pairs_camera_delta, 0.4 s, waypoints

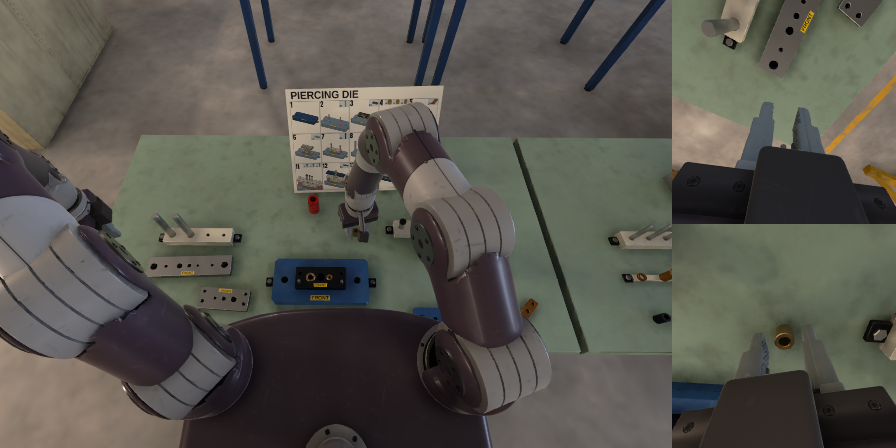R 57 16 939, 0 48 88, 96 -23 13, 36. L -484 35 716, 0 49 87, 31 83 -47, 23. Base. Head -1 61. Camera 1719, 0 -48 -88

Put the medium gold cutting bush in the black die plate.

R: position x=-1 y=+0 z=+0 grip=-36 | L: position x=+0 y=+0 z=+0 | base forward=+0 left=+0 turn_left=+0.0 | head pan=-0.1 tilt=+0.0
